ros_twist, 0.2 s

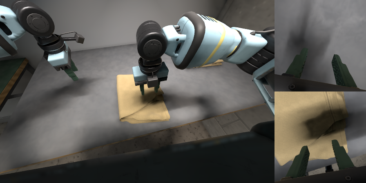R 438 -98 910, -1 -9 -100, 1 -100 9, 46. L 565 218 934, 6 1 -100, -98 -21 -6, 49. Base. Head -9 54. Camera 205 -11 1242, 58 -9 -81, -15 -99 0

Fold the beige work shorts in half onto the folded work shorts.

right_twist: {linear: {x: -0.011, y: 0.052, z: -0.020}, angular: {x: -0.02, y: 0.00, z: 0.00}}
right_gripper: {position: 0.046}
left_twist: {linear: {x: 0.005, y: -0.048, z: -0.018}, angular: {x: -0.05, y: -0.02, z: -0.44}}
left_gripper: {position: 0.049}
cmd_vel: {linear: {x: 0.000, y: 0.000}, angular: {z: 0.00}}
head: {pan: 0.00, tilt: 0.00}
